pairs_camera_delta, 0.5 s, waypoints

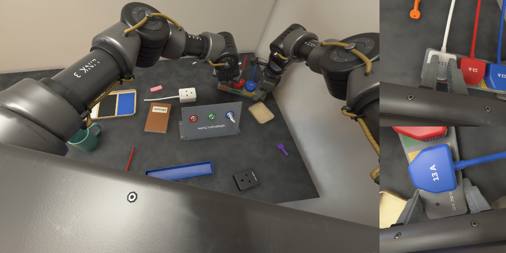R 311 -157 786, -11 45 89, 35 -82 46, 61. L 170 -224 766, 22 -15 96, 94 31 -17, 16. Base. Camera 630, 0 -48 -88

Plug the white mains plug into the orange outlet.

R: position x=+0 y=+5 z=+8 rotation rx=-0.4 ry=-0.1 rz=-0.1 grip=-14 | L: position x=-1 y=+9 z=+19 rotation rx=-1.4 ry=-0.8 rz=+0.5 grip=-1 | base forward=+0 left=+0 turn_left=+0.0
